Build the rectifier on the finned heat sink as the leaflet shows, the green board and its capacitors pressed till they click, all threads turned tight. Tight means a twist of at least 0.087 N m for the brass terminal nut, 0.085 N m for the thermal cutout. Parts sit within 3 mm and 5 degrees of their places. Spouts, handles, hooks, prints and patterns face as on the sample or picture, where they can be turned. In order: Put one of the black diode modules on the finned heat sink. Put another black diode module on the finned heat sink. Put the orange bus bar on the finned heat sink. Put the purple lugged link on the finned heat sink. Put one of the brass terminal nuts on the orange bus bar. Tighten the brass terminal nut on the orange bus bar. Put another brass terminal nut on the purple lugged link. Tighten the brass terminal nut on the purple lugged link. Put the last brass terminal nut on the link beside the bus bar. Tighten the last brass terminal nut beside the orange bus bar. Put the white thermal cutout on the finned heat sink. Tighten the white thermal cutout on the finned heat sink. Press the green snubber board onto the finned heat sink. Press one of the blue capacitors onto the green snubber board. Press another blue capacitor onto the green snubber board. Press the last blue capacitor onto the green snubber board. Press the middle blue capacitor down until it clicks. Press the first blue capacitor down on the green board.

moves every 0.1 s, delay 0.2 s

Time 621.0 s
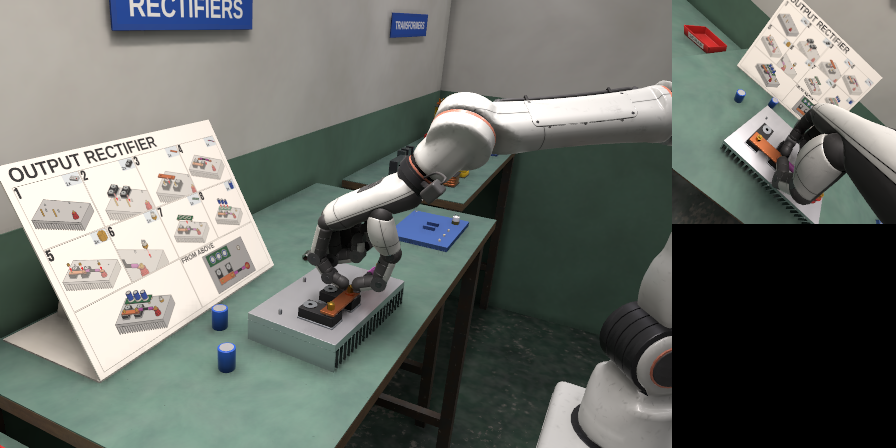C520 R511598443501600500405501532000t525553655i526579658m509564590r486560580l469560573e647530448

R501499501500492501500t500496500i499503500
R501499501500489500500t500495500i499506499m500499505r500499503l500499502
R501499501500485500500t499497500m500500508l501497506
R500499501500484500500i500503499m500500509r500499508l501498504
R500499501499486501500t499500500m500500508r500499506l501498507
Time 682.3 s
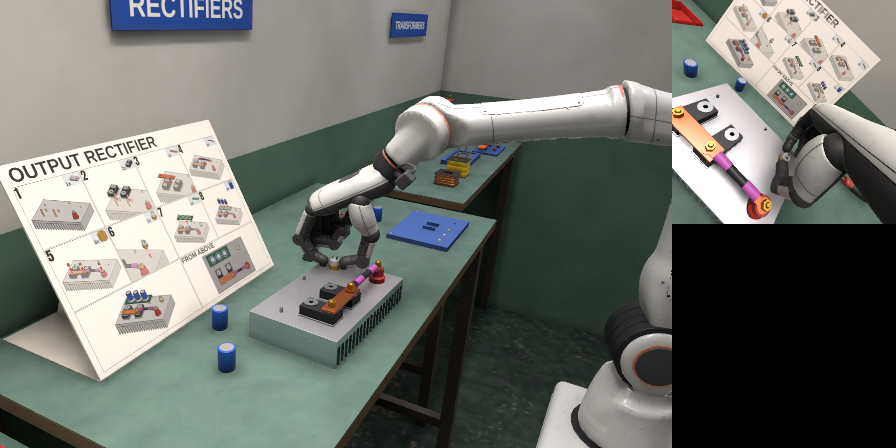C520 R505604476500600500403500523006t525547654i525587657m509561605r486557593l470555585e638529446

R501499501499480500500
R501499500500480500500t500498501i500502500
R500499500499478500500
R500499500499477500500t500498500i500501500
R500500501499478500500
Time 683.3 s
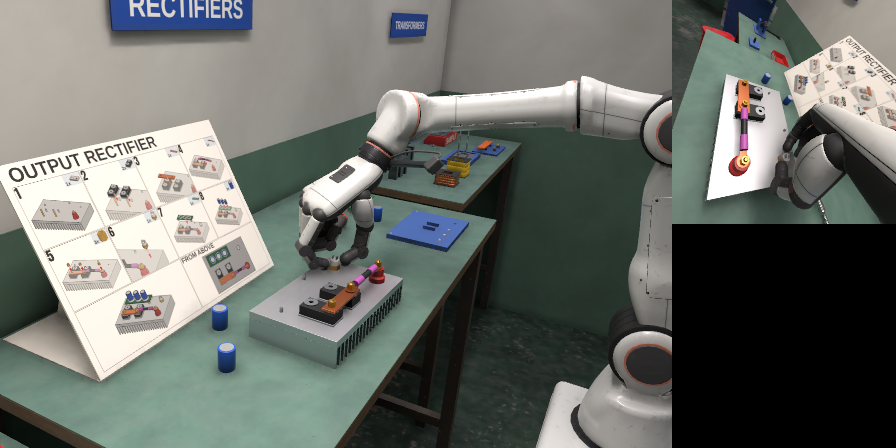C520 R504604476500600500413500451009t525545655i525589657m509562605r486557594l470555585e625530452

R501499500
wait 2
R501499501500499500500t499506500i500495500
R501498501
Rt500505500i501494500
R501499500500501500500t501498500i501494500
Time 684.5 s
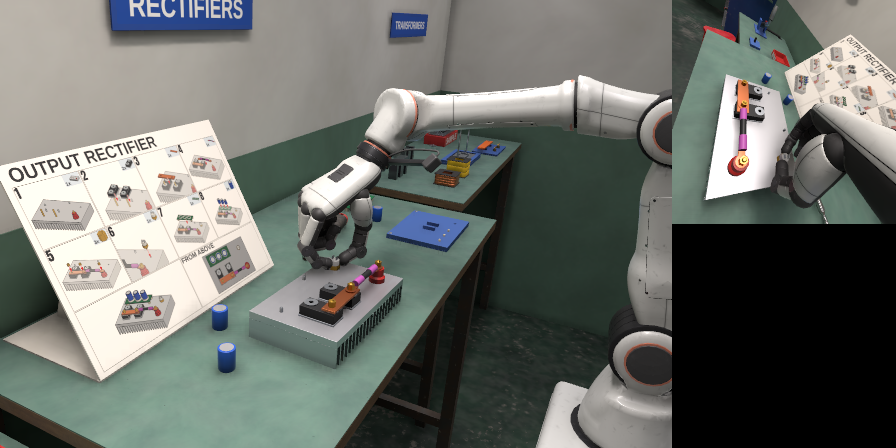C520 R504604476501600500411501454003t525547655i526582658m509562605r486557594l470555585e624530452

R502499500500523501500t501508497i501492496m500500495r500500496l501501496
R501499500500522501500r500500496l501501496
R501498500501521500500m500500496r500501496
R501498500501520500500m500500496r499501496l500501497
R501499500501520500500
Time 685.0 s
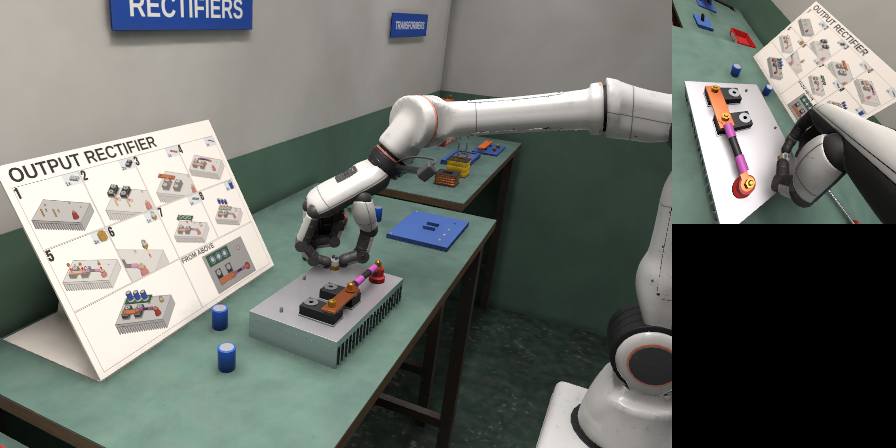C520 R505605476500600499400500491001t524549654i526582656m509562598r486557587l470557578e633529448

R501499500501519501500m500500496r499501496l500501497
R501498500501519501500
R501498500500520500500m500501497r500501497l500501498
R501498500500519500500
R501499500501521500500m500502498r500502498l500501499
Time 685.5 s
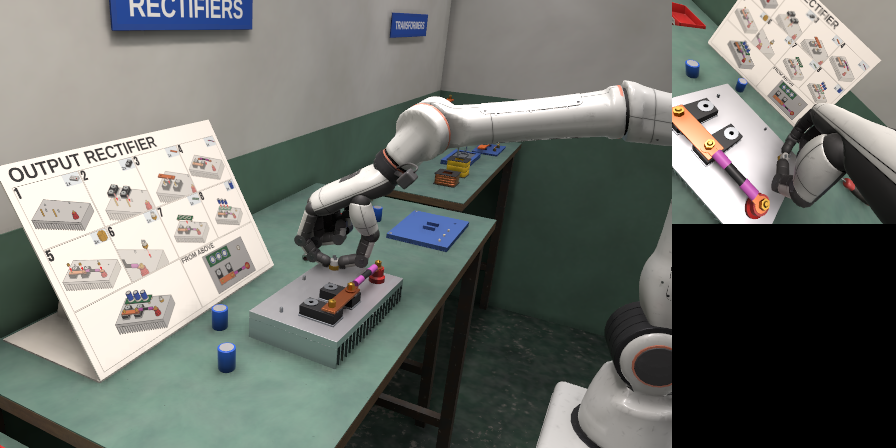C520 R505605476500600500404500528001t524549654i526582657m509562592r486559582l469558574e638529446

R501498500501523499500
R501498500500526499500
R501499500500529500500
R501499499500534500500
R500498499500539499500
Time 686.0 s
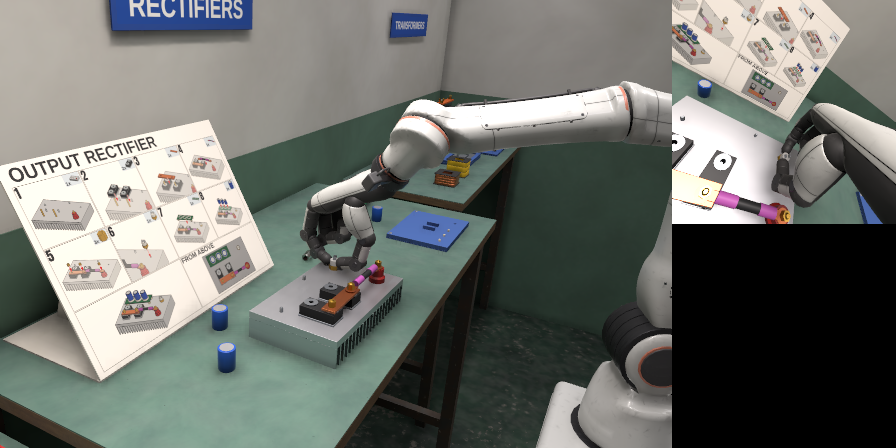C520 R505605476500600499424501565002t524549654i526582657m509564589r486560579l469559572e636529447

R500498499500541499500
R500498499500540499500
R500499499500537499500t502509497i502490496r500501500
R500499499500532498500t501506498i501493497
R500499499499524498500t500502499i500497499
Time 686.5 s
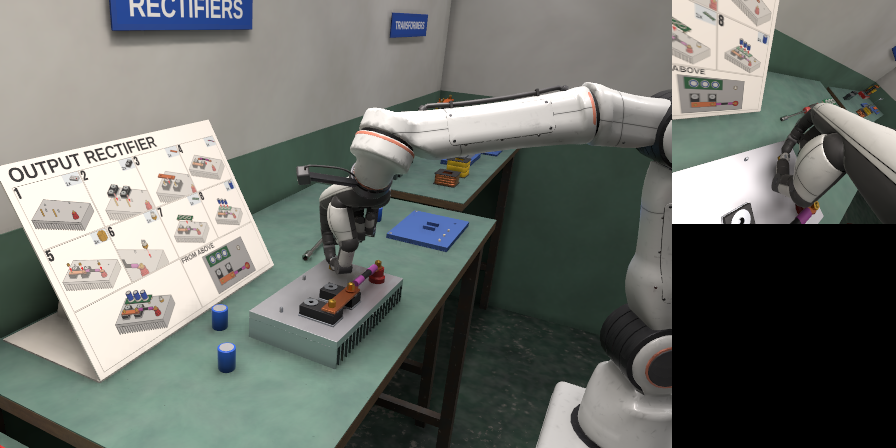C520 R505605476498600499484500599002t524549654i526582657m509564589r486560579l469559572e620530447

R500500499499516499500t500499499i500500499r500499500
R500500500499503499500t500498499i500501499
R501500500500490498500t501497500i500502499
R502499500500480499500t500497500i500502499
R502498500500472500500t500499500i500502500
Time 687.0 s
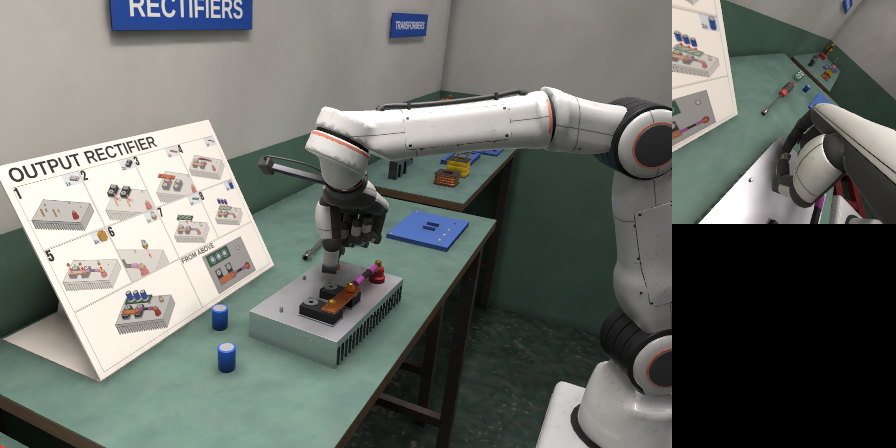C520 R505605475499600500521500598004t524549654i525584657m509564589r486560580l469559572e607533446

R502498501500464500500i500502500m500499502r500500501l500499501
R502499501500460500500m500499507r500499502l500500504
R502499501500458501500t500500501m500499508r500498508l501497507
R502499501499460501500m500500509l501498504
R502498501499463501500m500500508l502497505
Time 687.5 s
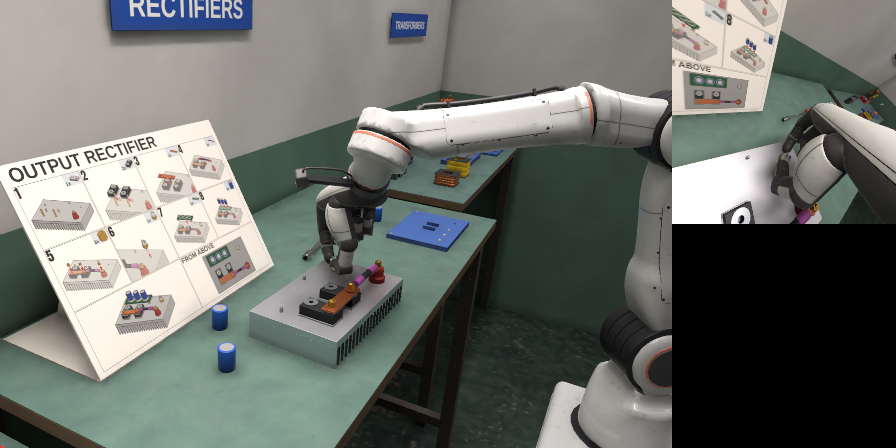C520 R505605476501600500466500594007t524547654i525586657m509563592r486560581l468559574e623530447

R501498501500467502500m500498506r500500503l501498504
R501499501500472502500m500499504r500500503
R501500501499476501500r499500503l500500503
R501499501499478501500m500501502r499500503
R501499501500480501500r500500503l500501502
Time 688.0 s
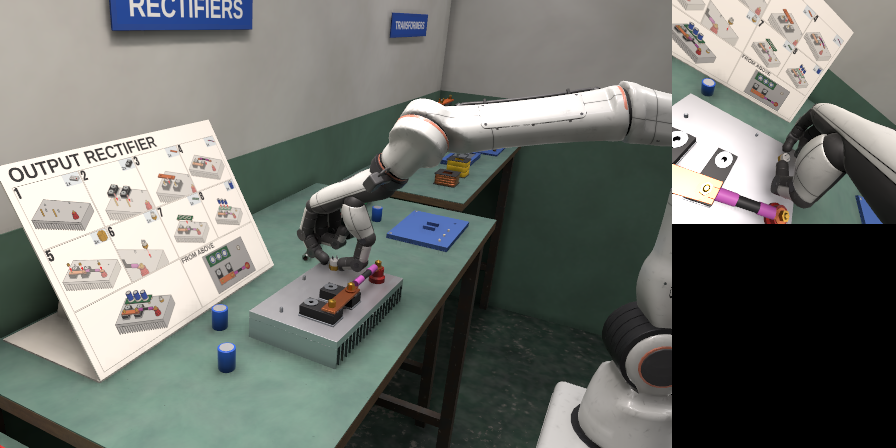C520 R505605476501600500416501554006t524546655i525587657m509561604r486558590l470555582e637529447

R501499501500481501500m500500501
R500499500499481501500
R500499501499480500500
R501500501499481500500
R501500500499481500500
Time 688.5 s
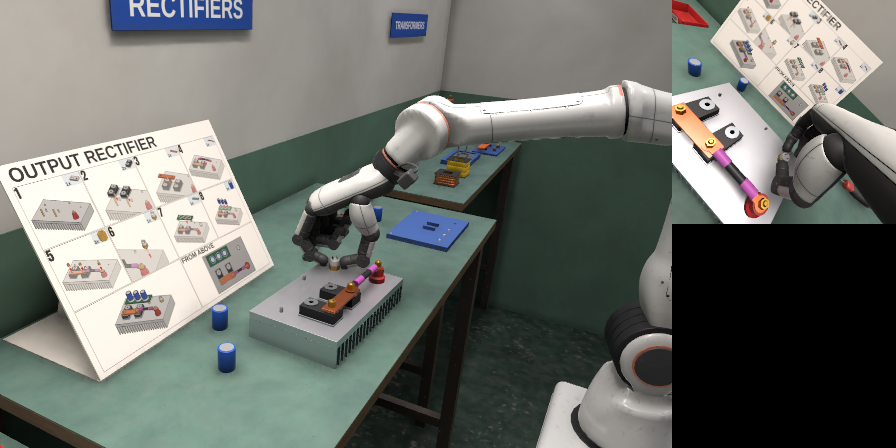C520 R505604476500600501402500519006t524546655i525587657m509562605r486558593l469556585e637529446

R501500500499480500500t500498500i499502500
R500499500499478500500
R500499501499477500500
R500500501499478500500
R501500500499480500500
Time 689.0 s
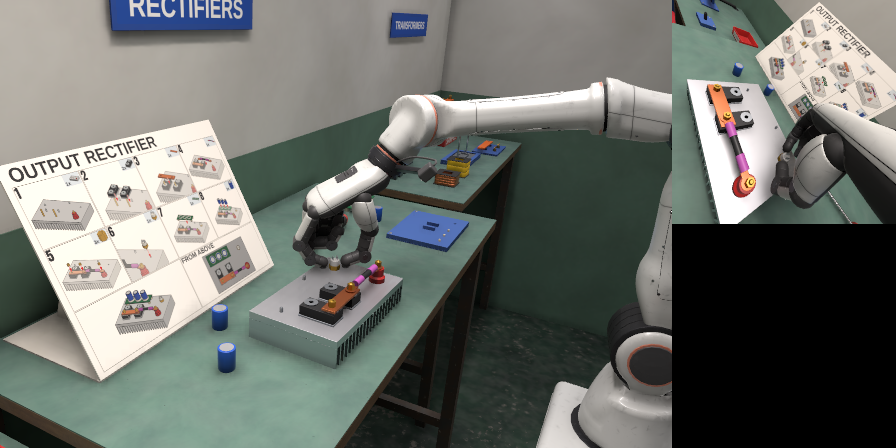C520 R505604476500600501402501481008t524545655i525588657m509562606r486558593l469556585e631529448

R501500500499484500500
R501500501500489499500
R501500500500494499500
hold
R501499500
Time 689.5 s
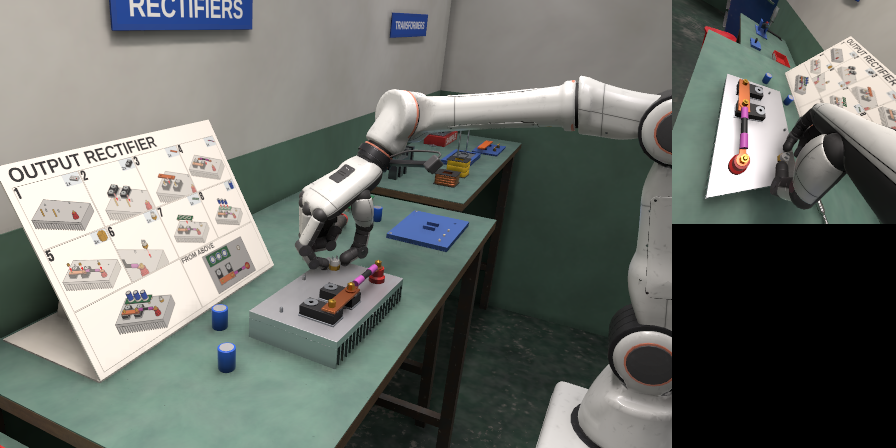C520 R504604476500600501413500450009t524545655i525589657m509562606r486558593l469556585e624530452

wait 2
R501499500t501506500i501495500
R501499499500499500500
Rt500505500i500495500
R501499500500501500500t500498500i500495500
R501499500500505500500i500495500
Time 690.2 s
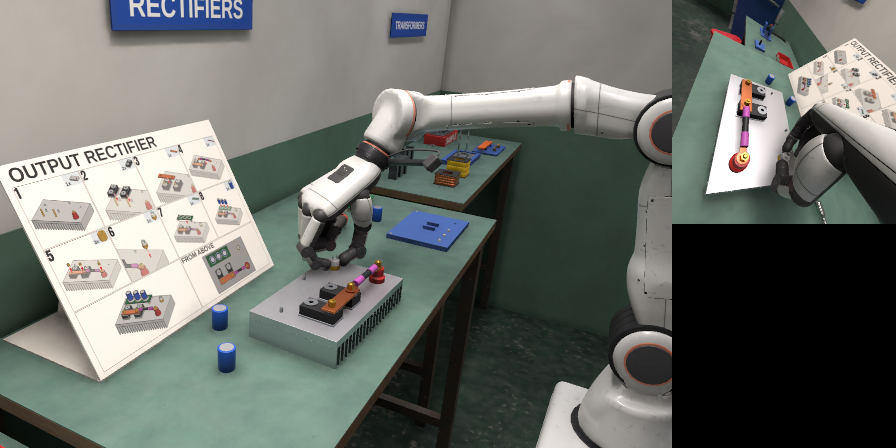C520 R504604476501600500415501448004t525549655i525585657m509562605r486558593l469556585e623530453

R501499500500509500500t500499499i500499499
R501500500500514501500t501504498i501497498m500500499r500500499l501500499
R501500501500519501500t501508497i501494496m500499495r500500496l501500496
R502499500500521501500t501509496i502492496
R502499500500523500500t501508497m500500495r500500496l501501496
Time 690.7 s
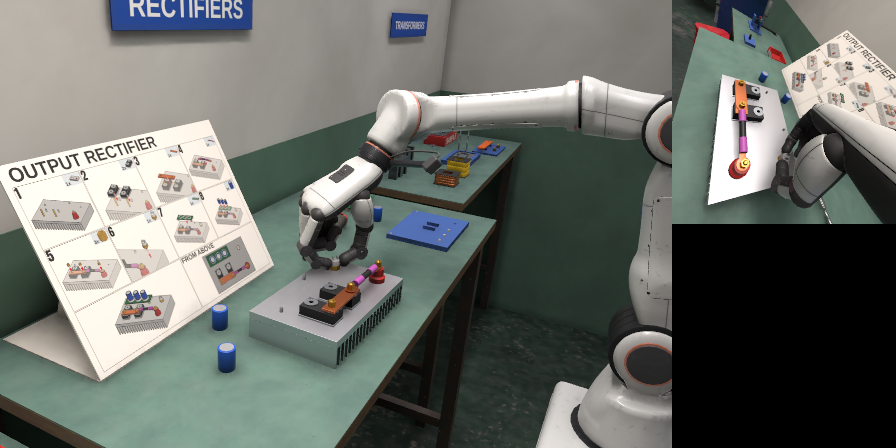C520 R504605476501600500409501459003t524548654i526582656m509562605r486558593l470556585e626529451

R502498500500522500500t501508497i502491496m500500495r500500496l501501496
R502498500501521501500i501491496r500500496
R502499500501520501500m500500496r499501496l500501497
R502499500501519500500m500500496r499501496l500501497
R501499500501519500500
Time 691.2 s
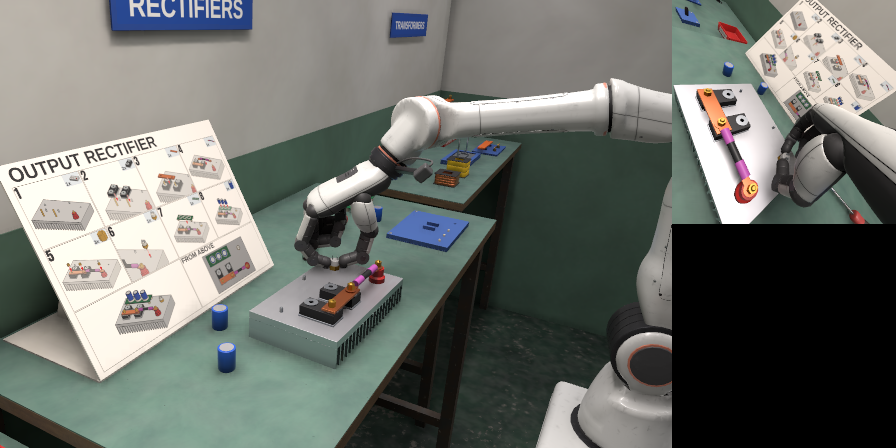C520 R505605476500600499400500499001t524550654i526582657m509561597r486557586l470557578e635529447

R501499500501519500500m500501496r500501496l500501497
R502499500500519500500
R502499500500520500500
R502499500500521499500m500502498r500502499l500501499
R501499499500523499500
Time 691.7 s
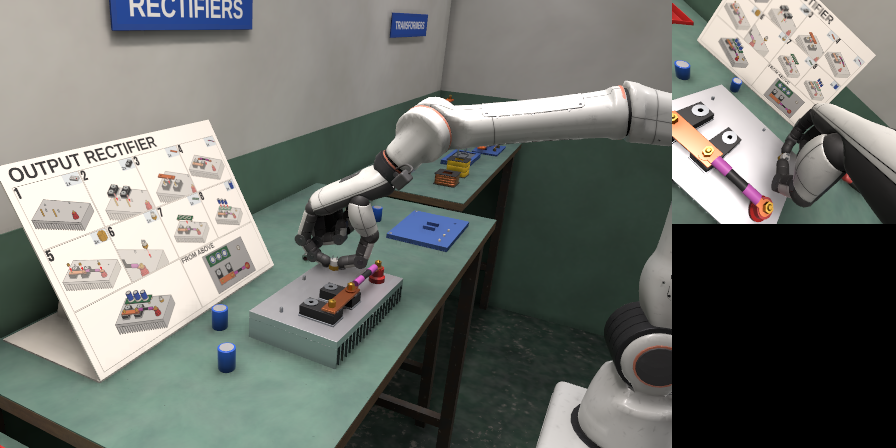C520 R505605476500600499406500534001t524549654i526582657m509562591r486559581l469559574e638529446

R501499499501526500500
R501499499501530500500
R501499499500534499500
R501499499500539499500
R501499499500541499500
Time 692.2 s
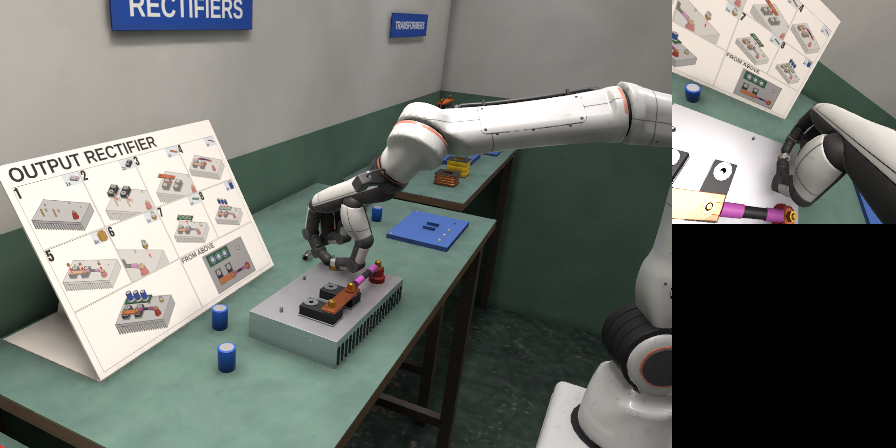C520 R505605476499600499432500573002t524550654i526582657m509564589r486560580l469560573e635529447

R501499499500541499500
R501499499500537499500
R500499498499532499500t501506497i501493496r499501499
R500499499499524498500t500502499i500498499r500500499
R500499499499516498500t500499500i500501500r500499500
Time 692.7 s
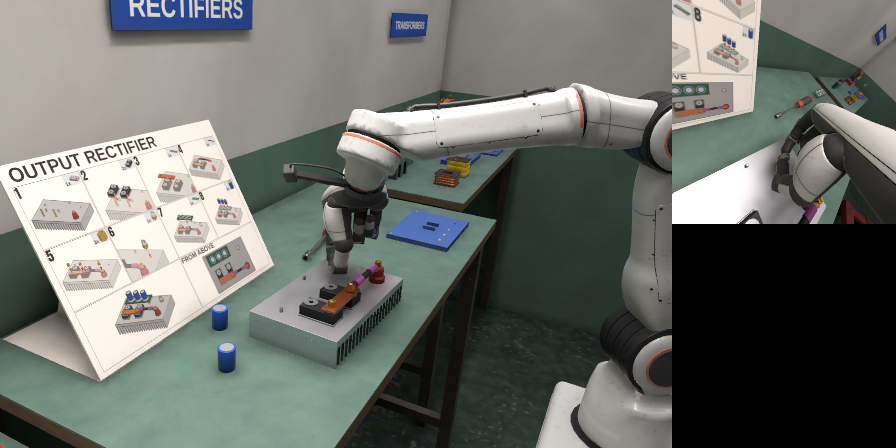C520 R505605476498600500497500600002t524550654i526582657m509564589r486560580l469560573e616531446

R501499499500503499500t500498500r500500501
R501499500500490499500t500497500i500501499
R502499500499479499500t500497500i500502499
R502499500500472500500
R502499501500465500500
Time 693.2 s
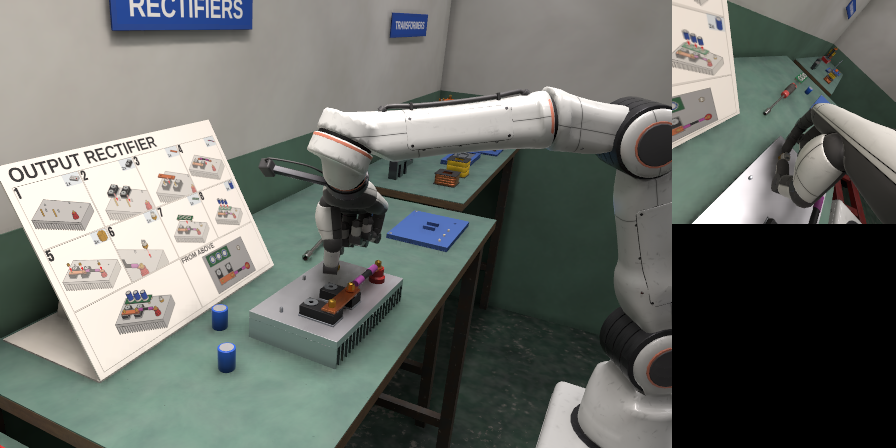C520 R505605475500600500515500599005t524548654i525584657m509564589r486560580l469560573e609533446

R502499501500460500500i500502500m500499505r500499502l501498503
R502499501500459501500m500499508r500500505l500498504
R502498501500460501500t500501500m500499508r500499506l501497508
R501498501500463501500i499500500m500500508l500499505
R501498501499467502500m499499508r500496506l500500504
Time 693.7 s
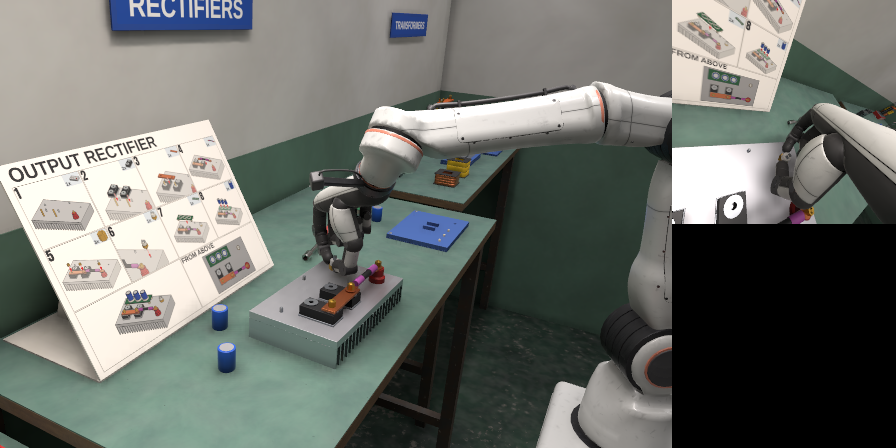C520 R505605475502600500453501588008t524546654i525587657m509563594r486560583l469558575e628529447

R502499501499472502500i500499500m500498505r500497505l501500502
R502499501500475501500m500500503r500498504l501500502
R500499501500479501500m500501502r500500503l501500502
R500499501499480501500r500501502l500500502
R501499501499481501500l500499502
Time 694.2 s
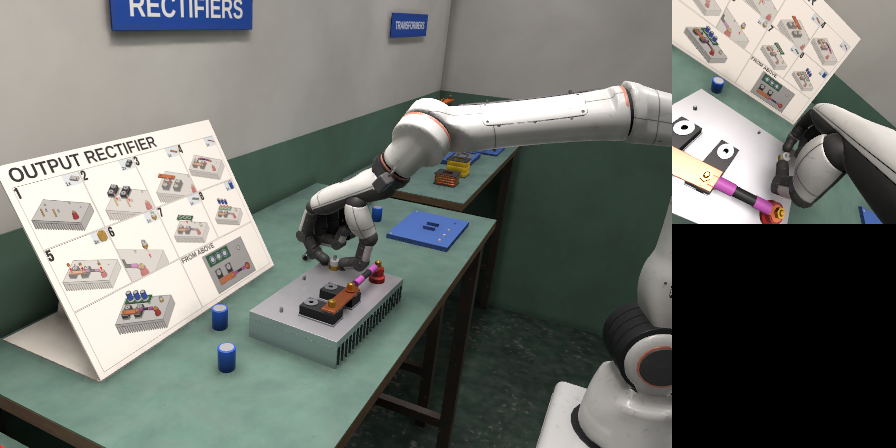C520 R505605476501600501412501547006t524547654i525587657m509561604r486556591l469556582e638529446

R501499501499481501500
R501500500499481500500l501499501
R501500500499480500500
R500499501499480500500
R500499501499480500500t500498500i499502500
